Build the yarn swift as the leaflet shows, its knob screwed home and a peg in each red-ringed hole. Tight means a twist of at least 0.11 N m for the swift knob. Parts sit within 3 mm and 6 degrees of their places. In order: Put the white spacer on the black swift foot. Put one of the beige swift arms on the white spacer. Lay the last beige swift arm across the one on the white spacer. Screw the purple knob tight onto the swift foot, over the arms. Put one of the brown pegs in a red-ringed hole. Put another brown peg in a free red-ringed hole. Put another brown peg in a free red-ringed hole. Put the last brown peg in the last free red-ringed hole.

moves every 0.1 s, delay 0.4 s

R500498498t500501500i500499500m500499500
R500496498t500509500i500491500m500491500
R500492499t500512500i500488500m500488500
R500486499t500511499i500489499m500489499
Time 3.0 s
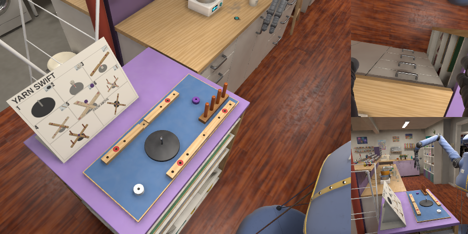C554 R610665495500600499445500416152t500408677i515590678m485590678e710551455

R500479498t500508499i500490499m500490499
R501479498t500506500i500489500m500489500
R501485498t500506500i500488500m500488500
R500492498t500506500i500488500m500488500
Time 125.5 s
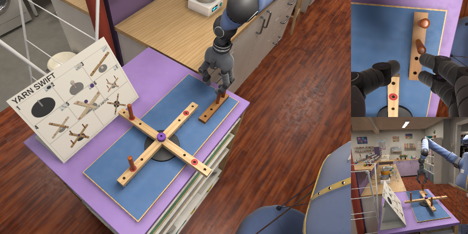C554 R541691423499600500578501438029t500474677i515524678m485525678e633566469

hold
hold
hold
R501501498
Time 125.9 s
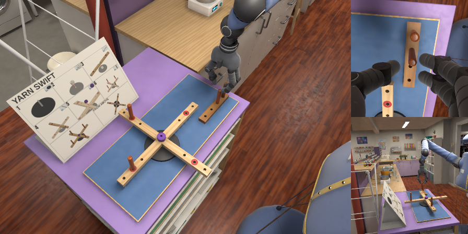C554 R545692424500600500578500438029t500474677i515524678m485525678e637569472

R501504498
R500509499
R500514499
R500517498
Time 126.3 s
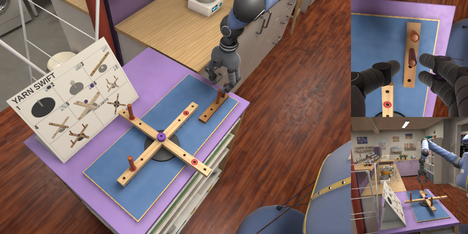C554 R546692424500600500578500438029t500474677i515524678m485525678e637569472

R501516498
R501511498
R500506498
Re501501501
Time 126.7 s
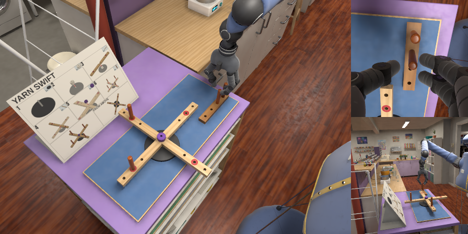C554 R546697424500600500578500438029t500474677i515524678m485525678e635571473

R500499499
hold
Rt500505500i500495500m500495500
Rt500506500i500494500m500494500
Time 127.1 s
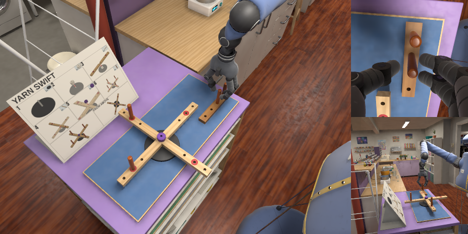C554 R546702424501600500578500438029t500474677i515524678m485525678e633574474

Rt500506500i500494500m500494500
Rt500506500i500494500m500494500
Rt500506500i500494500m500494500
Rt500506500i500494500m500494500
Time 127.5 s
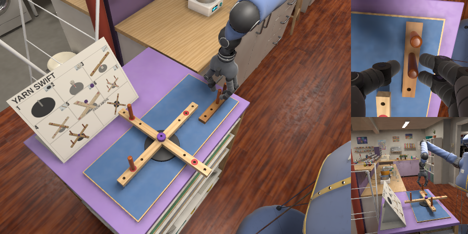C554 R546702424500600500578500438027t500475677i515523678m485525678e633574474

Rt500506500i500494500m500494500
Rt500506500i500494500m500494500
Rt500502499i500498499m500498499
Rt500503498i500499499m500497498
